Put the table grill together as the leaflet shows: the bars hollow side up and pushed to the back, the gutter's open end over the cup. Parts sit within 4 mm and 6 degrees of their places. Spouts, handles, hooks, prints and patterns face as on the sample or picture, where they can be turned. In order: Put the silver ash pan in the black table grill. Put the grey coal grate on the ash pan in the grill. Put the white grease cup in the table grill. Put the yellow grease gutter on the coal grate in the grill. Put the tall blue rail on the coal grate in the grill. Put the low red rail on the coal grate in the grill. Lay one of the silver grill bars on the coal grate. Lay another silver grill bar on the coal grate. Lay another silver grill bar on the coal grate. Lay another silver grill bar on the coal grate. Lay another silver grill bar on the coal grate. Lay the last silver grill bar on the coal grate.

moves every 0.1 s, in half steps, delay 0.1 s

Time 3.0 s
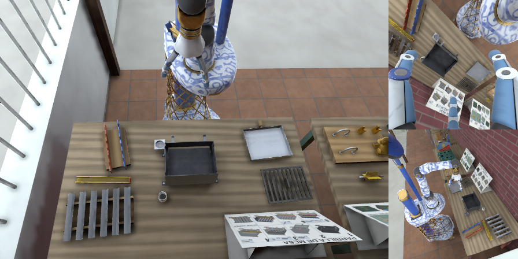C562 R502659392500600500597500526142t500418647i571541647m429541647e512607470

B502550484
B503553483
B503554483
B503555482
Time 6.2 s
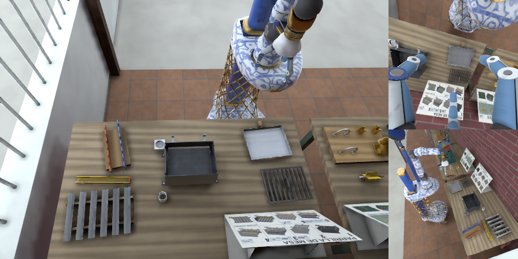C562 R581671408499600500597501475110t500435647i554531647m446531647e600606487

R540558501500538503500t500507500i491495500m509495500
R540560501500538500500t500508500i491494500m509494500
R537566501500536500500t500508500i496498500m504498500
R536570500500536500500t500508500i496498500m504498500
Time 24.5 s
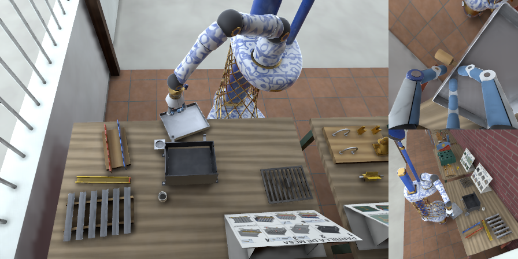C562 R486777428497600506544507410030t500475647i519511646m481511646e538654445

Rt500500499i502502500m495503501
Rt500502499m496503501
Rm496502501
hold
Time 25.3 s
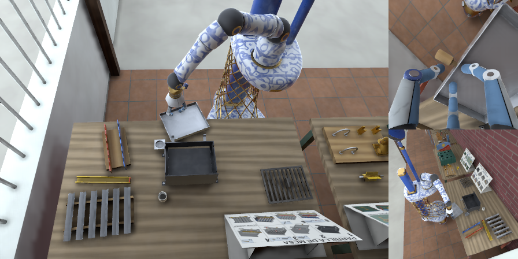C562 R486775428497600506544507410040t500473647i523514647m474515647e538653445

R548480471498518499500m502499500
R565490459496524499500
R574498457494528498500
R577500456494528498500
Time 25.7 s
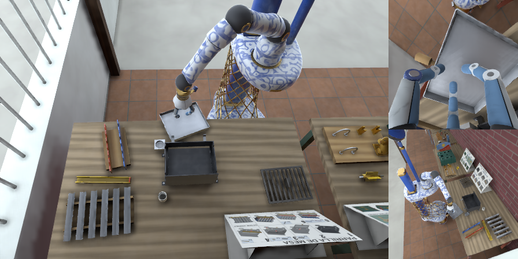C562 R497772421498600504530505405039t500473647i523514647m476514647e544647442

R576500455496528499500m501500500
R568504462497526498500
R553510468497520498500
R532516479497512498500
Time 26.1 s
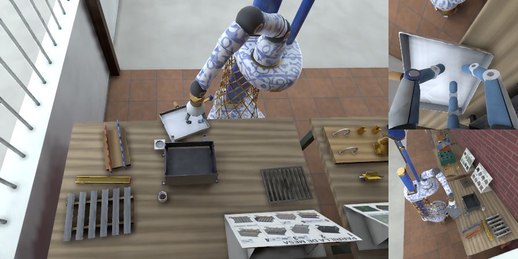C562 R513772412499600501510501401038t500473647i523514647m476514647e553644436

R517520488
R507520491498502499500
R503518487497500500500
R504510478496500499500
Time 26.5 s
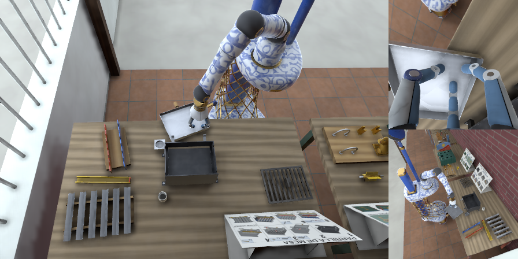C562 R516776409500600500506500400038t500473647i523514647m477513647e553646434

R507508468494500498500
R507508462493500499500m500501500
R507508462493498499500
R507506462491498498500
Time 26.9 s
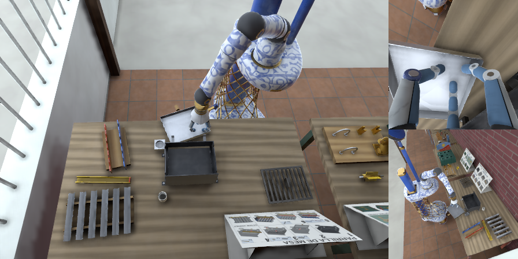C562 R517776402500600496506496400037t500473646i523514646m477514647e554647432

R507506462491500498500
R507506462490500500500e502510491
R508506461490500500500e502510491
R507506462493500499500e495510496
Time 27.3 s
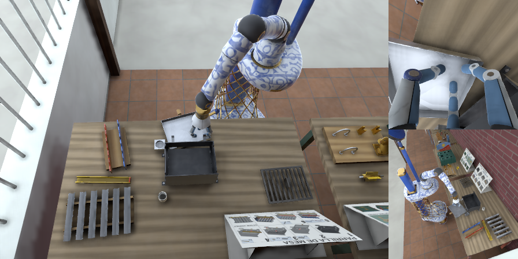C562 R519776394500600491506491401037t500474646i523514646m477514647e555648430

R506506467493498499500t500498502e494510498
R507506472493498499500
R505508481494500498500
R501508488496500499500t500497502
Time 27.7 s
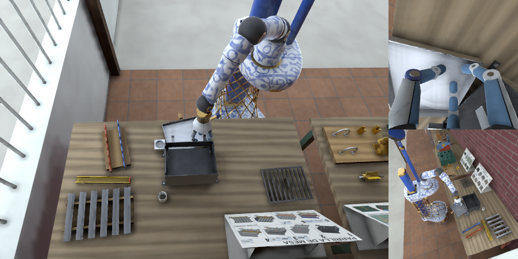C562 R520775388500599488507488401036t500475646i523514646m477514647e555649429

Rt500496502
hold
Rt500496501
R500510497
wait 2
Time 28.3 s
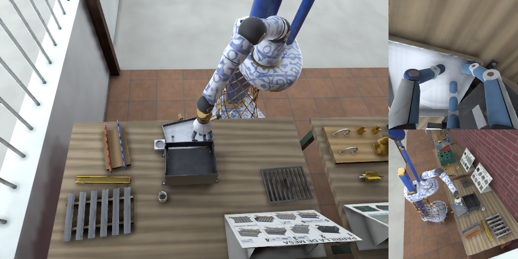C562 R520775387500599487506487401038t500473646i523514646m477514647e555649429

R500498497t500492502i504502500m496502500
R499488502t500485502i509505500m491505500
R491480518500498500500t500478500i513507500m487507500
R485478536503496500500t500483499i515508500m485508500
R478482544504494501500t500493499
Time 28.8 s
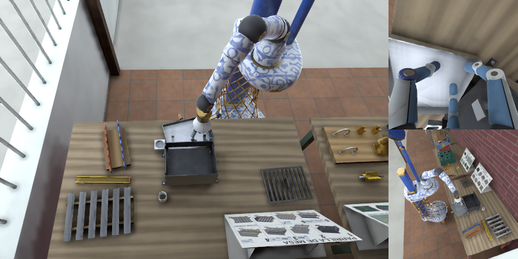C562 R519773389500599487507487401059t500458648i531518647m469518647e555647431

R473488548507494501500t500500499
R466492547507492501500
R458494544507490501500
R455496541507488501500
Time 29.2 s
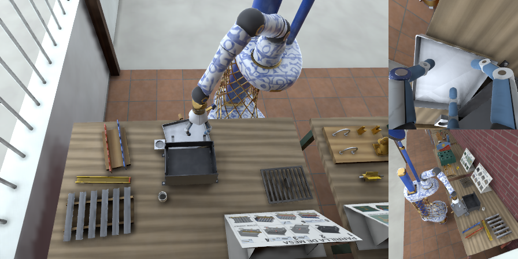C562 R514770399501600491512491401079t500452646i541523646m459524647e553644435

R455498538507488501500
R452498536506486502500
R452498536506486502500
R456498534506488502500
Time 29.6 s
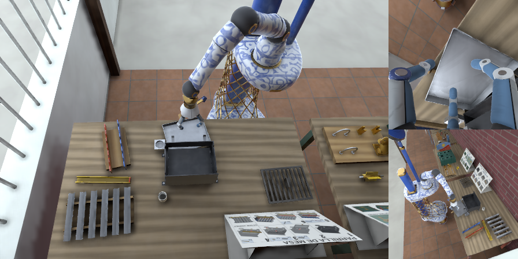C562 R503769407501600496521496402079t500452646i541524646m459524647e548646439

R461500528506490502500
R474500520504494501500
R486500512502496501500
R494498505
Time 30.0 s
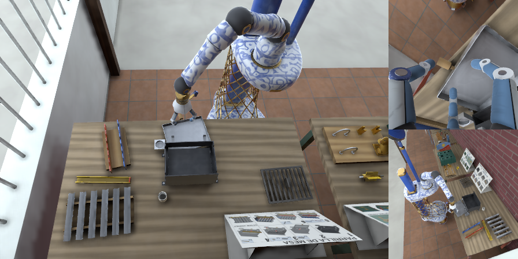C562 R495769414500600500529500404079t500452646i541524646m459524647e544648441

hold
R498500499
hold
R500500500
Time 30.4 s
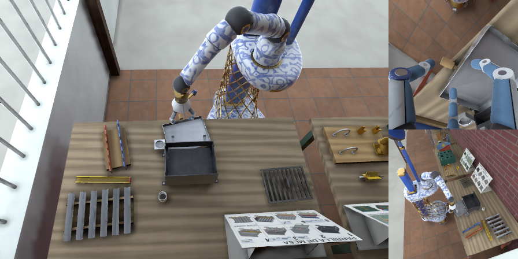C562 R494769414499600500530500404079t500452646i541524646m459524647e544649441

hold
hold
R502508501
R503518502
R503526502
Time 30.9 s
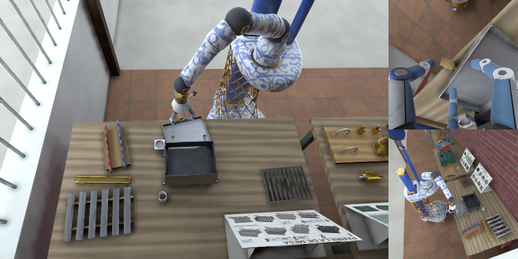C562 R495771415500600500530501404079t500452646i541524646m459524647e544649441

R500530503
R499524502
R500516500
hold
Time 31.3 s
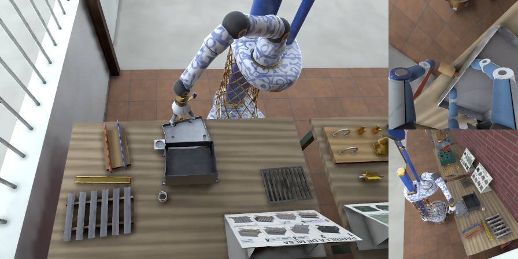C562 R494776415500600500530501404079t500452646i541524646m459524647e542652440

hold
R500504500503500500500
hold
hold
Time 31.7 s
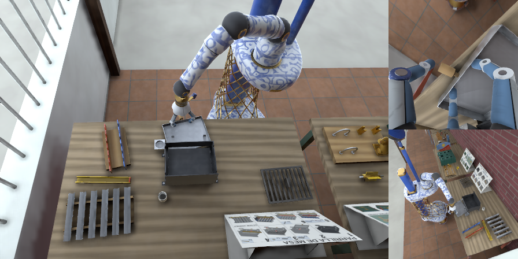C562 R494776415499600501530501404079t500452646i541523646m459523646e542653440

R502504501t500503500i498499500m503499500
Rt500508500i493496500m507496500
Rt500512500i490494500m510494500
Rt500512500i490494500m510494500
Rt500512500i490494500m510494500
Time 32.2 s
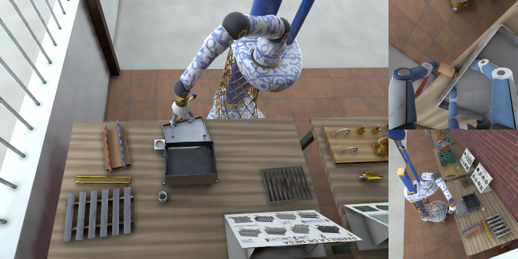C562 R495776415499600501530501404068t500460646i537521646m463521646e542653440

Rt500499500i490494500m499501500
Ri489494500
Rt500507498i495496498m506496498
Rt500519495i488493495m517490495
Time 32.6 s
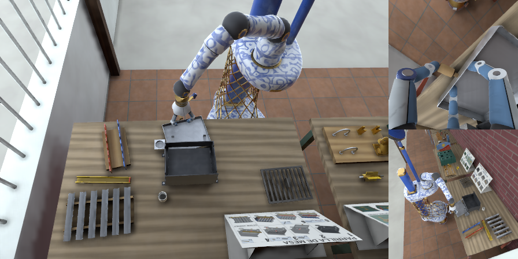C562 R495776415500600501530501404062t500460647i532518647m465521647e542653440

Rt500526492i480488491m525485491
Rt500526491i478485490m524484490
Ri482484491m519483491
Rt500523492i485483493m514482493
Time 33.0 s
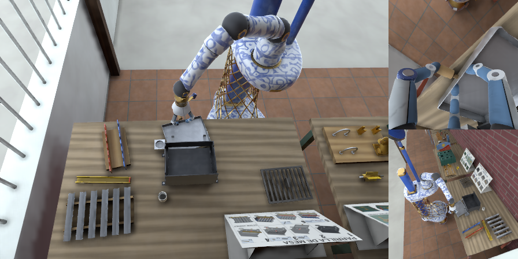C562 R495776415500600501530501404050t500464646i525519645m475520645e542653440

Ri486483493
hold
Rt500518495i490487495m512489495
Rt500506499i496495499m504495499
R500500500498500499500t500499500i500501500m499500500
R500498500496500499500t500499500i501501500m499500500
R497500500494498498500t500499500i502501500m498501500
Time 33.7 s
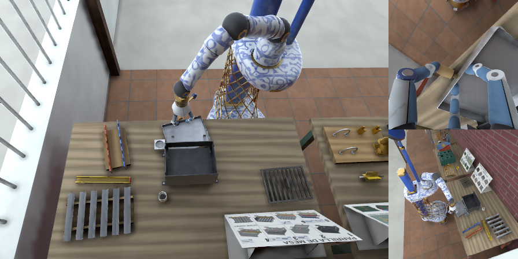C562 R495776415500600501530501405052t500462647i526519645m474520645e542653440

R496500499490498497500t500499500m498501500
R496502499488498496500t500495499i507503500m493502500
R494502501490498497500t500493500i510503501m490502501
R497502500494498498500t500495500i509502501
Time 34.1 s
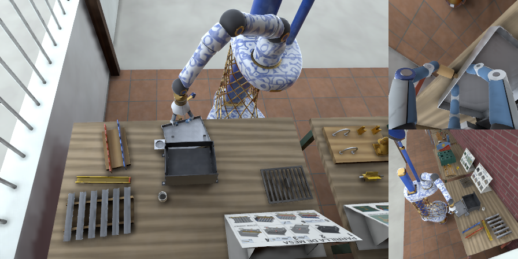C562 R494776415502600495531495405059t500459647i528521645m471522645e539653444

R500500500t500499500i507500501m494500501
R500500500498500499500i505500501m496500501
Ri504500501
Rm497500500
